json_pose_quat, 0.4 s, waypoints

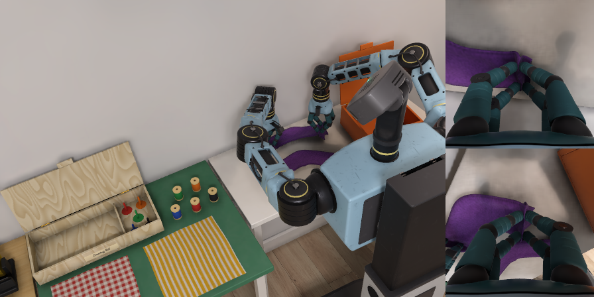R 530 -124 861, -1 0 -100, -71 -70 1, 0, tips 19 -2 131, 19 14 131, -19 11 132, -19 -5 131. L 595 60 818, 0 0 -100, -18 98 0, 1, tips 18 6 132, 19 -11 132, -19 -6 133, -19 11 132. Base. Camera -580 602 2042, 69 -21 -69, -40 -91 -12
{"right": {"position": [0.530, -0.124, 0.861], "rotation": [0.001, 0.923, -0.385, -0.004], "gripper": 0.000, "thumb": [0.019, -0.002, 0.131], "index": [0.019, 0.014, 0.131], "middle": [-0.019, 0.011, 0.132], "ring": [-0.019, -0.005, 0.131]}, "left": {"position": [0.595, 0.060, 0.818], "rotation": [0.000, 0.088, -0.996, 0.002], "gripper": 0.001, "thumb": [0.018, 0.006, 0.132], "index": [0.019, -0.011, 0.132], "middle": [-0.019, -0.006, 0.133], "ring": [-0.019, 0.011, 0.132]}, "base": [0.000, 0.000, 0.000]}

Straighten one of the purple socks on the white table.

{"right": {"position": [0.531, -0.124, 0.860], "rotation": [-0.001, 0.923, -0.385, 0.000], "thumb": [0.019, 0.029, 0.107], "index": [0.019, -0.031, 0.096], "middle": [-0.019, -0.033, 0.095], "ring": [-0.019, 0.037, 0.093]}, "left": {"position": [0.595, 0.060, 0.843], "rotation": [0.000, 0.092, -0.996, -0.002], "gripper": 0.000, "thumb": [0.018, -0.028, 0.107], "index": [0.019, 0.035, 0.093], "middle": [-0.019, 0.038, 0.090], "ring": [-0.019, -0.035, 0.093]}}
